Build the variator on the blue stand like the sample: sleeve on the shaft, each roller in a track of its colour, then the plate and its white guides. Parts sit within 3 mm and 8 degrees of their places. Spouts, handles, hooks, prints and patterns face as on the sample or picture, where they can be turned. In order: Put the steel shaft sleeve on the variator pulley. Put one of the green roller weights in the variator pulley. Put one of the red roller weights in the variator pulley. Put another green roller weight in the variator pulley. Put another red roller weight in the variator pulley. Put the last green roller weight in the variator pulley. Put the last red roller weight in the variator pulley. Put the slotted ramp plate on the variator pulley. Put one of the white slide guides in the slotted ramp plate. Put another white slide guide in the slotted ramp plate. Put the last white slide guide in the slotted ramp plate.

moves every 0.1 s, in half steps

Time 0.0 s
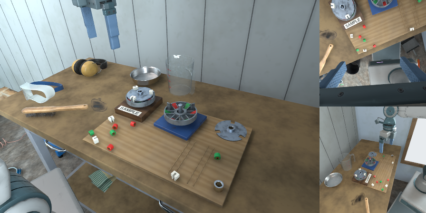C535 R464543383500600500562500422110e428491303

R500500500500500500460
R507508495500500500460
R520518489500502500460
R537538475500504500460
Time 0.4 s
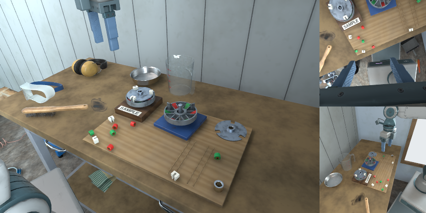C535 R467545381500600500561500421055e428491302

R555558460500506500466
R568570451500508500500
R571572449500508500500
R571574449500508500500
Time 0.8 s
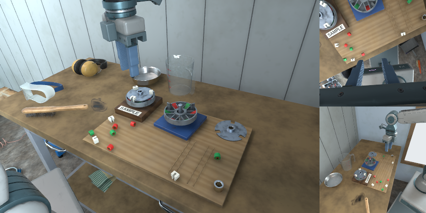C535 R481560371500600500557500418036e428491301

R569572450500508500500
R569572450498508499500
R570572451499506497500
R570574451501506498500
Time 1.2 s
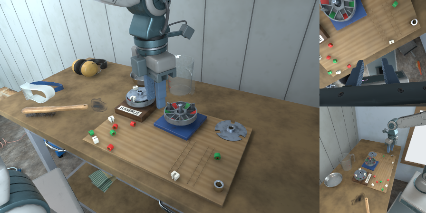C535 R496576360500600500553500415036e432491304

R571572449500508500500
R571572449500508500500
R570572451500508500500
R569572450498508499500
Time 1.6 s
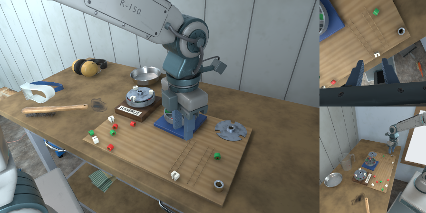C535 R511592349499600500547500412036e442493310

R569572450499508497500
R570572451501508498500
R569572450500508500500
R559560458498506499500
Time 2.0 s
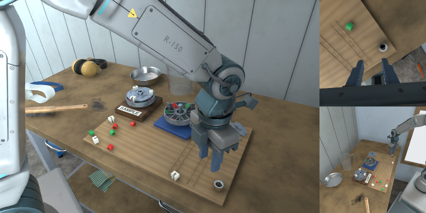C535 R526608338499600499542500409036e456497317

R542542471
R521522484501502498500
R508508493
hold
